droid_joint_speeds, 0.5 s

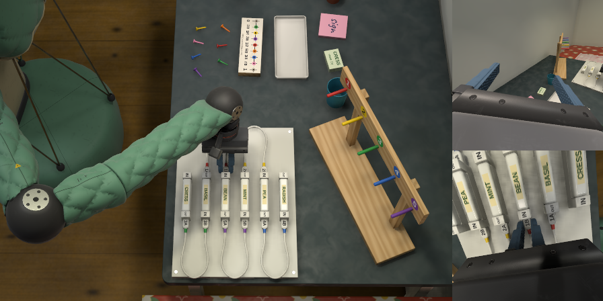R joints 97 53 -110 109 -105 89 -42, 744 -352 33, 5 -33 -94, -99 -15 0, 15. L joints 37 41 -18 122 -129 47 -10, 812 211 327, 81 -58 -8, -57 -74 -35, 110. Torso joints 547. Camera 921 -1087 1702, -10 42 -90, 98 17 -3

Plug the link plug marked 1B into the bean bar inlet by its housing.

[0.01, 0.00, 0.01, 0.01, 0.01, 0.01, 0.00, 0.75, 0.00, 0.00, 0.00, 0.00, 0.00, 0.00, 0.00, 0.00, 0.000]
